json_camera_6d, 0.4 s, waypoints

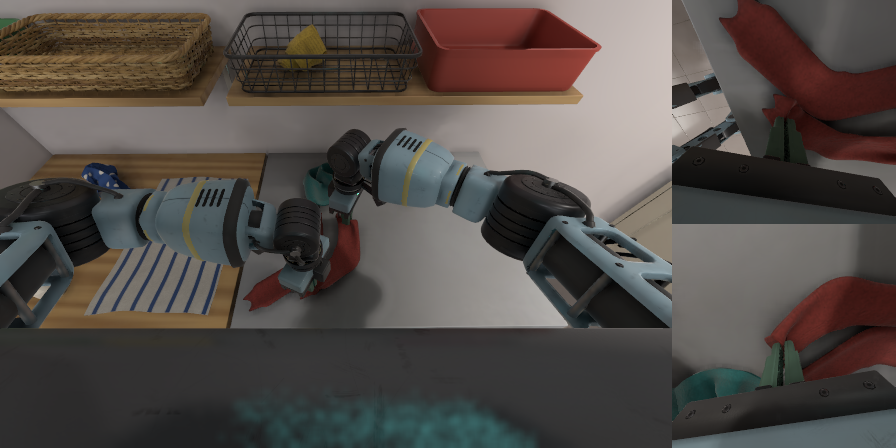R 28 -15 673, 0 59 81, -41 74 -54, 5. L -56 130 566, 1 59 80, 42 -73 53, 3. Base. Head 0 54. Camera 577, 0 -59 -81
{"right": {"position": [0.028, -0.015, 0.673], "rotation": [0.913, 0.326, -0.244, -0.407, 0.738, -0.538], "gripper": 0.005}, "left": {"position": [-0.056, 0.130, 0.566], "rotation": [-0.906, -0.334, 0.260, 0.423, -0.732, 0.534], "gripper": 0.003}, "base": [0.000, 0.000, 0.000], "head": [0.000, 0.942]}

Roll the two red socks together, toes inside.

{"right": {"position": [-0.017, -0.014, 0.674], "rotation": [0.913, 0.326, -0.244, -0.408, 0.738, -0.537], "gripper": 0.007}, "left": {"position": [-0.102, 0.129, 0.568], "rotation": [-0.906, -0.335, 0.259, 0.423, -0.731, 0.535], "gripper": 0.005}, "base": [0.000, 0.000, 0.000], "head": [0.000, 0.941]}
